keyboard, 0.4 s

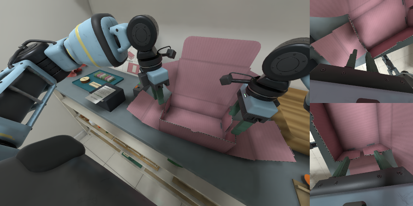R 272 286 214, 0 100 2, 38 -2 92, 73. L 14 252 293, 19 98 -5, 42 -13 -90, 26. Base. Head 27 43. Camera 375, 0 68 73, 100 0 0

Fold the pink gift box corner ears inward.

L> a80 f4 w49 i1 q27 j2 x26
